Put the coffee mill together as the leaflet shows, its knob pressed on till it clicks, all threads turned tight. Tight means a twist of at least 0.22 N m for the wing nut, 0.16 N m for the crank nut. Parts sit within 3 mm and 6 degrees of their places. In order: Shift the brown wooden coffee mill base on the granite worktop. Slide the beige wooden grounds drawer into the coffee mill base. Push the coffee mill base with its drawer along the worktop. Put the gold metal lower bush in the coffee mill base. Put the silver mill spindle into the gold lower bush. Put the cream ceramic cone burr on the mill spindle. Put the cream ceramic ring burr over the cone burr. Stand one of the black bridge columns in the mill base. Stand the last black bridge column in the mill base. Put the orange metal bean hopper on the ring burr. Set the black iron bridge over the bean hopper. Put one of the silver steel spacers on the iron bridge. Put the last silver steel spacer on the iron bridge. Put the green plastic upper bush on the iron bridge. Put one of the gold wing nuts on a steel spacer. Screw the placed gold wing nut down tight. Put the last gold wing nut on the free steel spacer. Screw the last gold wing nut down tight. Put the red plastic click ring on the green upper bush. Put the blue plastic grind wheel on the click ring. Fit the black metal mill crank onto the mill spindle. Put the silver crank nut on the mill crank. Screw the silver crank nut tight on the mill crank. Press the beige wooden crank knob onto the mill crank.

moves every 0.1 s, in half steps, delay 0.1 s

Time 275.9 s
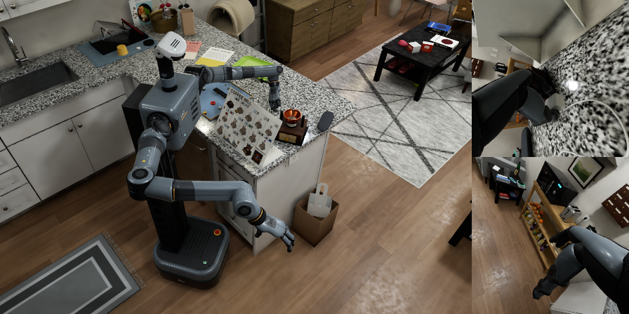C546 R525785425501600500597499476096t516487622i529606623m506607624r482607621e412736448 L553855701537593495527494596013t516475623i525434625m506455563r487458557e474781683

L489412501497492500500
L482402503497484500500e438460542
L471402505495474503500
L461410507492468504500
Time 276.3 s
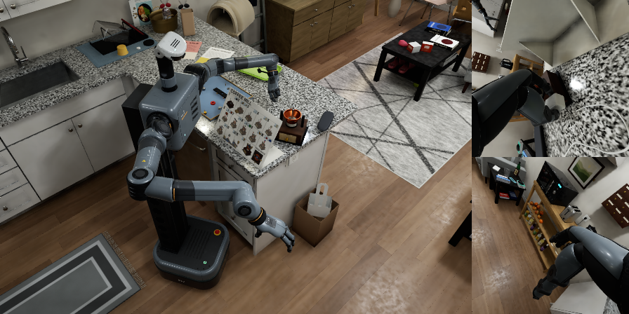C546 R525785425501600500597499476096t516487622i529606623m506607624r482607621e412736448 L550835701537593498518495598013t516475623i525434625m506455563r487458557e463775691

L454432509493466502500
L451456509493464502500
L448476510492462501500
L447490511492464501500
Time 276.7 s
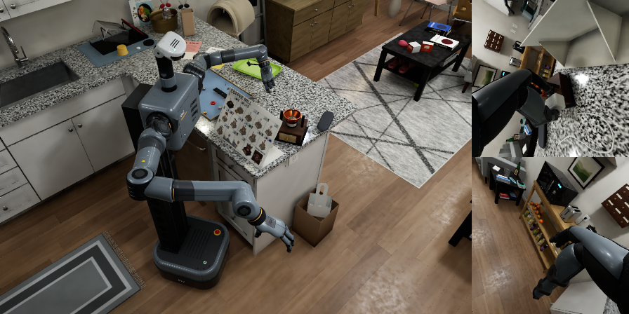C546 R525785425501600500597499476096t516487622i529606623m506607624r482607621e412736448 L540822703535594503491500600013t516475623i525434625m506455563r487458557e445769696

L446502513492464501500
L444510512492464501500e422504488
L443518510492464501500
L443526510493464499500
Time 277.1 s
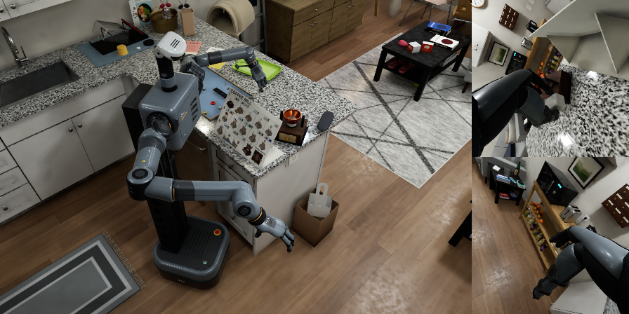C546 R525785425501600500597499476096t516487622i529606623m506607624r482607621e412736448 L527822706533594507464506593013t516475623i525434625m506455563r487458557e427771694

L444534512494464498500
L444540512493464499500e434538454
L444546509493464499500e439544448
L447550508494464498500e443542443
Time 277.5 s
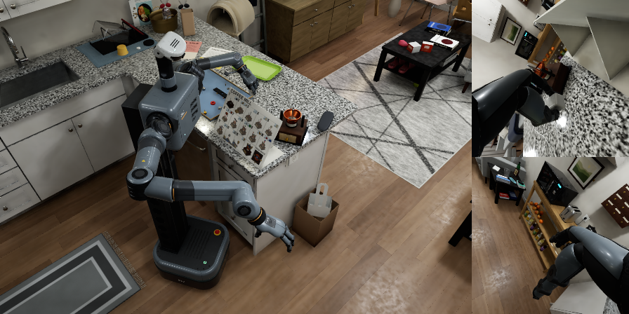C546 R525785425501600500597499476096t516487622i529606623m506607624r482607621e412736448 L515830708532594511439512579013t516475623i525434625m506455563r487458557e411776687

L446552510494464498500e449544439
L448554510494464498500e457536439
L454556506495464496500t504488497i499512496r500499499e462526446
L458556507495466496500
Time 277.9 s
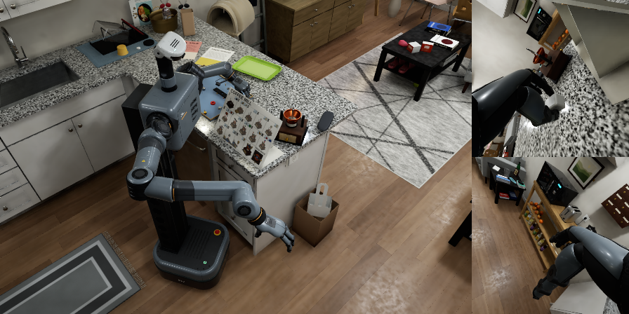C546 R525785425501600500597499476096t516487622i529606623m506607624r482607621e412736448 L503842711530594515420516558013t516475623i525434625m506455563r487458557e400785674

L467550506495472496500
L477540502497478497500
L486532501498486499500
L492524501500492500500
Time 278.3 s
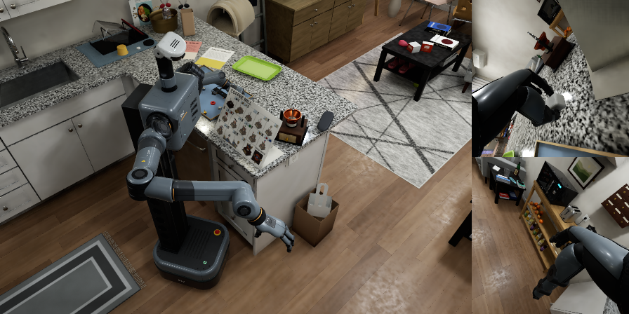C546 R525785425501600500597499476096t516487622i529606623m506607624r482607621e412736448 L496852712529594518411520541014t518475623i525435624m506455563r486457556e394789665

L497514500
L499504502
hold
hold
L500488500
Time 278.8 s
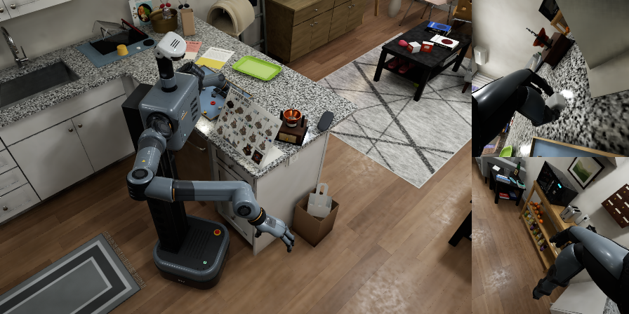C546 R525785425501600500597499476096t516487622i529606623m506607624r482607621e412736448 L496855712529594519410520539014t518475623i525435624m506455563r486457556e394790663

L500476500
L500466500e495500493
L500464500t501487497e500510484
L500478500e500510487
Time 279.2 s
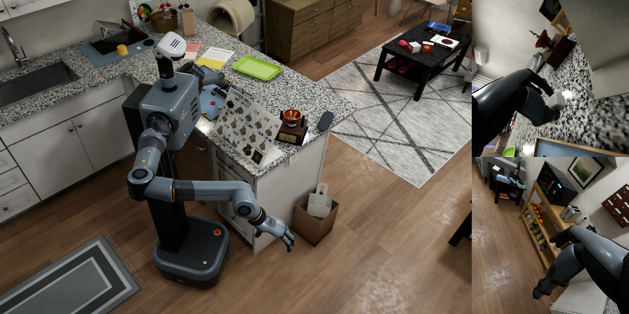C546 R525785425501600500597499476096t516487622i529606623m506607624r482607621e412736448 L496850712529594519410520539014t518475623i525435624m506455563r486457556e393789663

L501492498e500504497
Le498500499
hold
hold
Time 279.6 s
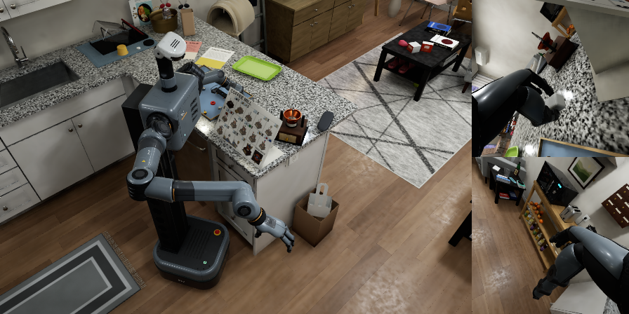C546 R525785425501600500597499476096t516487622i529606623m506607624r482607621e412736448 L496847712529594519410520539014t516475623i525435624m506455563r486457556e393791661

hold
R500504500 L500504500
R500518500e500518500 L500518500e498518499
R500534500e500536500 L500534500e498536499
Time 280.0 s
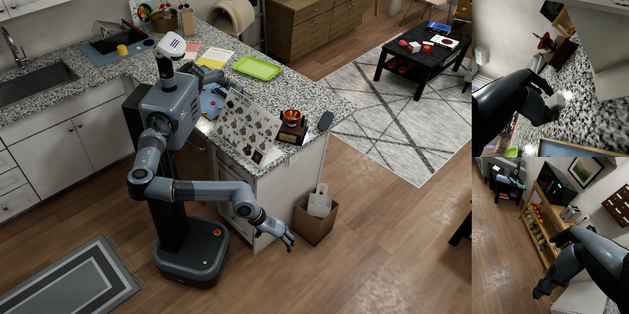C546 R525785425501600500597499476096t516487622i529606623m506607624r482607621e412736448 L496848712529594519410520539014t516475623i525435624m506455563r486457556e393791661

R500542500e500544500 L500542500e498542499
R501538498e500540500 L500538500e498538499
R500532500e500534500 L500530500e497534500
L499514502
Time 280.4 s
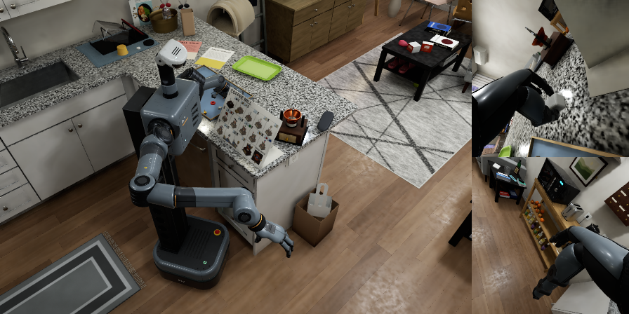C546 R525795425501600500597499476096t516487622i529606623m506607624r482607621e412744448 L496857712529594519410520539014t516475623i525435624m506455563r486457556e393799661

hold
L500500500
hold
hold
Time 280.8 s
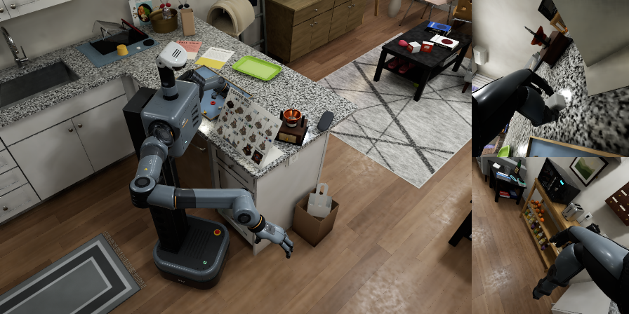C546 R525795425501600500597499476096t516487622i529606623m506607624r482607621e412746448 L496858712529594519410520539014t516475623i525435624m506455563r486457556e393801661

L500522500500498500500
L501542498t504478494i498520493m500500501r500500501
L501548498502498501500t505467487i497530486
R500500500 L501546498502496501500t506465486i498532485
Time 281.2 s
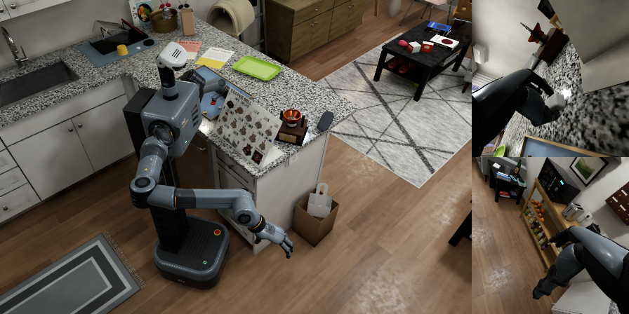C546 R525795425501600500597499476096t516487622i529606623m506607624r482607621e412746448 L496864712528594519410520538013t516474623i525435624m506455564r486457557e394803661

L500530500i497533484
L501514498t506474491i498525489m500500499
Lt502491498i499509498m500500499
L498502499t501501500i500499500m500500501
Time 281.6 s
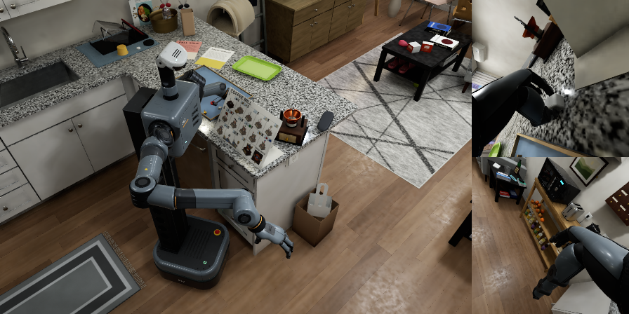C546 R525795425501600500597499476096t516487622i529606623m506607624r482607621e412746448 L496869712528594520409519537012t514473623i525435624m506455564r486457557e396805660

Lt501502500i500499500m500500501
L499502502t501502500i500499500
Lt501502500i500499500
Lt501506500i501495500m500500501r500501501
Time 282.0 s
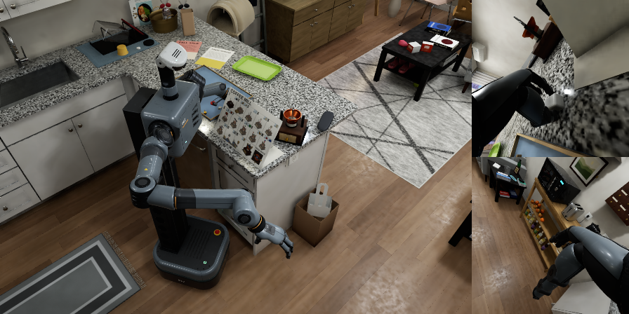C546 R525795425501600500597499476096t516487622i529606623m506607624r482607621e412746448 L496870712528594520409519537016t515476623i525432625m506455565r486457557e396805659

Lt501509500i501490500m500501505r500501505
Lt502507500i501492500m500501507r500502506
Lt501504501m500501507r500502507
Lt501503501m500500505
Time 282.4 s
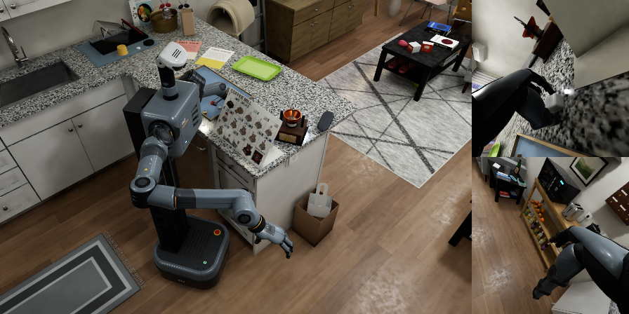C546 R525795425501600500597499476096t516487622i529606623m506607624r482607621e412746448 L496870712528594520409519537027t516483623i526423625m506456570r487459562e396805660

Lm500500503r500500503
Lt501503500
L500500503495500506500t502503500m500500501r500500501
L502500504488502511500
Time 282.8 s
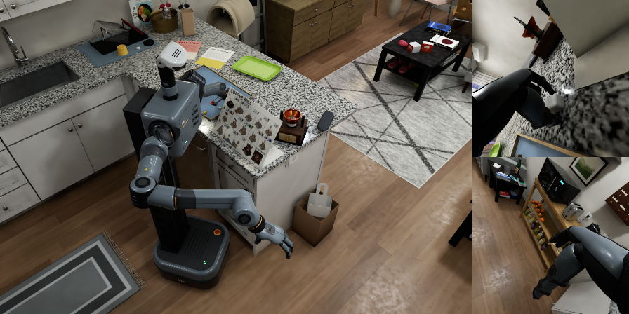C546 R525796425501600500597499476096t516487622i529606623m506607624r482607621e412746448 L496869712527594520409518536028t516484623i526423625m506456574r487459566e396805660

L506498505482502513500
L506498505478502518500
L507498508474504523500t499499500
L507498508471504523500
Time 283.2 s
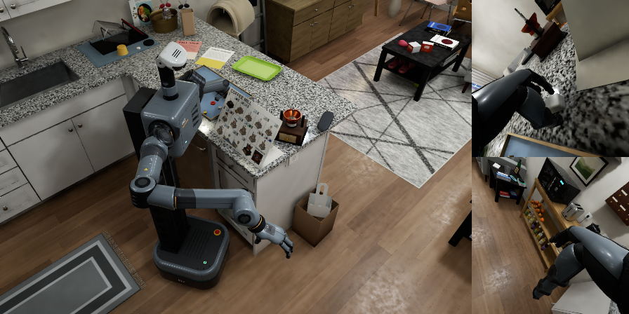C546 R525795425501600500597499476096t516487622i529606623m506607624r482607621e412746448 L496870712515599505407512536030t518486623i526423625m506456575r487460566e400803667

L507498508471502523500
L505500507471502523500
L505502507471504523500
L506502505473504524500
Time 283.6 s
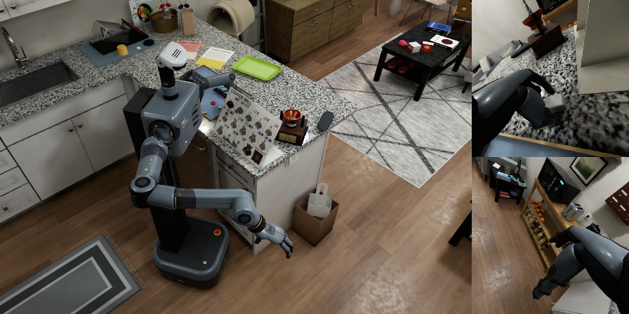C546 R525795425501600500597499476096t516487622i529606623m506607624r482607621e412746448 L497870713497598483407504536029t517485623i526423625m506456575r487460566e410801677

L506502505473504524500
L505504507474504523500
L503506505475504521500
L505506504478502518500
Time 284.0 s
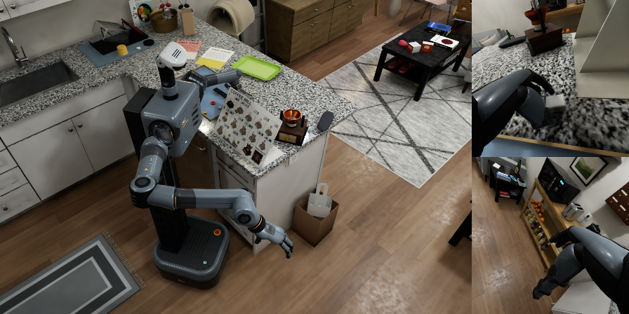C546 R525795425501600500597499476096t516487622i529606623m506607624r482607621e412746448 L497870714479591463408495539029t517485623i526423625m506456575r487460566e425799685

L503504503483502515500
L500502503488502511500
hold
hold
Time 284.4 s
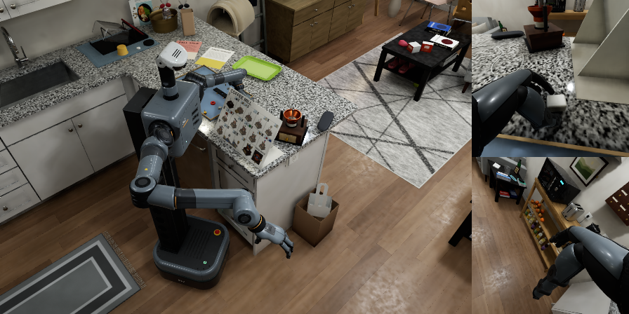C546 R525795425501600500597499476096t516487622i529606623m506607624r482607621e412746448 L498871714470583453409491541029t517485623i526423625m506456575r487460566e437798687

hold
hold
hold
L500502500
hold
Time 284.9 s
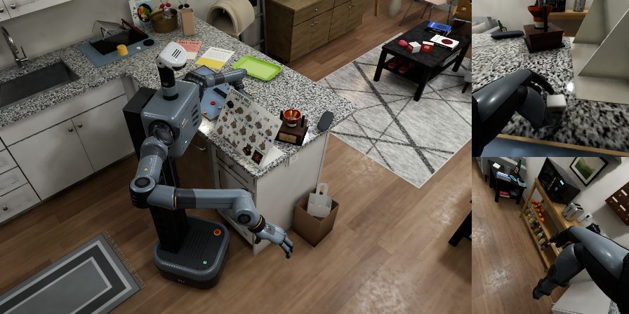C546 R525795425501600500597499476096t516487622i529606623m506607624r482607621e412746448 L497871714470583453409490541029t517485623i526423625m506456575r487460566e438798687

hold
L500500500
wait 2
L501500498500502500500
L503500497500504500500t500497500i500502500
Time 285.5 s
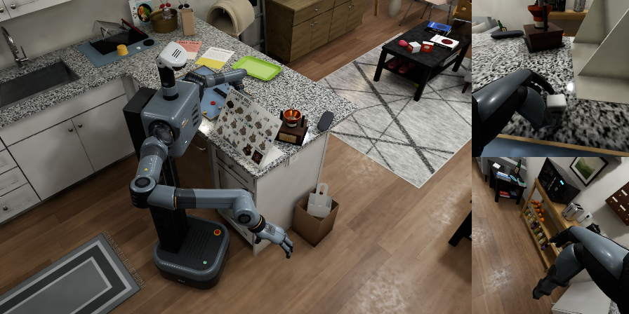C546 R525795425501600500597499476096t516487622i529606623m506607624r482607621e412746448 L497871714470583453409490541029t517485623i526423625m506456575r487460566e438798687

Lt500495500i500504500
Li500504500
Lt500496500i500504500
Lt500496500i500504500
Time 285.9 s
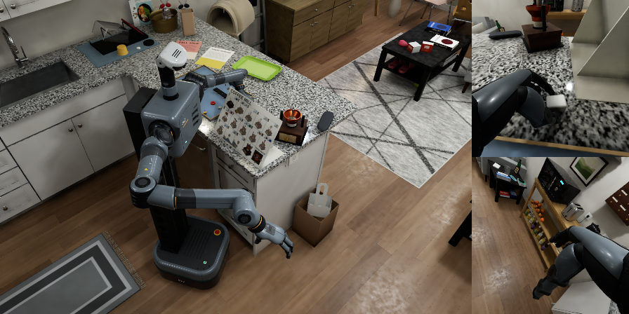C546 R525795425501600500597499476096t516487622i529606623m506607624r482607621e412746448 L498871714469583454410490543023t517481623i526427625m506456575r487460566e438798687

Lt500496500i500504500
Lt500496500i500504500
Lt500496500i500504500
Lt500496500i500504500
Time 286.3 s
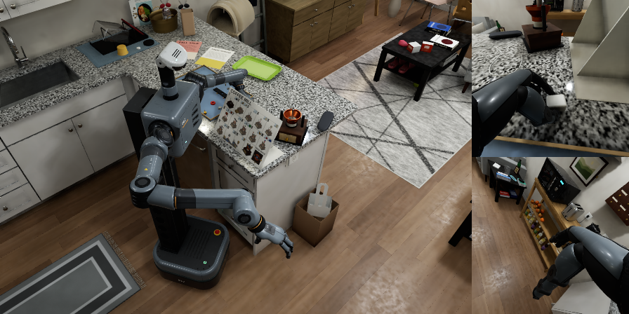C546 R525795425501600500597499476096t516487622i529606623m506607624r482607621e412746448 L498871714469583454410490543016t517476624i525431625m506456575r487460566e438798687

Lt500501500i500502500
Lt501495499i500505499m500500499
Lt501489497i499510497m500500497r500500497
Lt501484496i499514496
Lm500500497r500500497
Lt502485496i499515495m500500497r500500497
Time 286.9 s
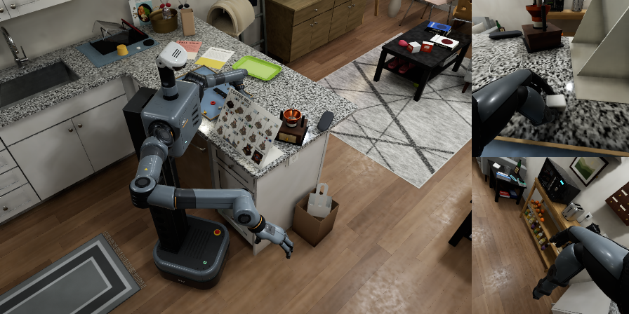C546 R525795425501600500597499476096t516487622i529606623m506607624r482607621e412746448 L498871714469583454410490543013t516474623i525434625m506456572r487460564e438798687

Lm500500497r500500497
Lm500500497r500500497
L500498500501502498500t504485497m500500497r500500497
L503488500
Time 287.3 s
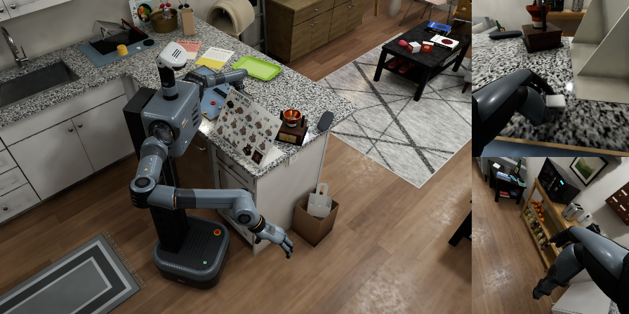C546 R525795425501600500597499476096t516487622i529606623m506607624r482607621e412746448 L498871714469583454410490543012t515474623i525434624m506456569r487460561e438798687

L504476498503502497500m500500497r500499498
L504476498505506491500
L503482497507510482500
L503486497509512476500m500499498r500499499
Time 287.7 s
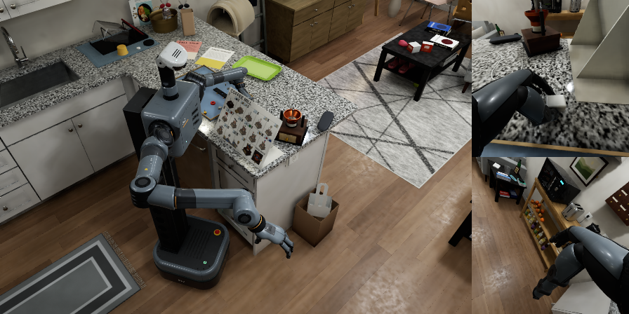C546 R525795425501600500597499476096t516487622i529606623m506607624r482607621e412746448 L499867714471585457411493545012t516474623i525434624m506456565r487459558e435798688

L504488498510514472500
L505490497511514470500
L507490495511514470500
L507490495511516470500
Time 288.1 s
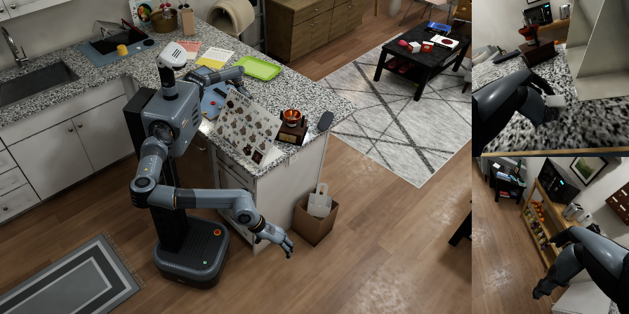C546 R525795425501600500597499476096t516487622i529606623m506607624r482607621e412746448 L500865713485593466416507554013t516474623i525434624m506455563r487458557e429799686

L508490496511516470500
L511492496511514470500
L512494494511514470500
L512494494511516470500
